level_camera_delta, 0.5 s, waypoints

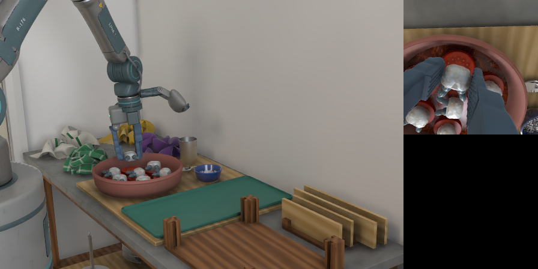R -208 541 1710, 6 100 1, 97 -6 24, 36. Base. Camera 622, -1 28 96, 100 4 0

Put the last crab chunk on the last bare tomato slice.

R499528498500500500499 B500500500
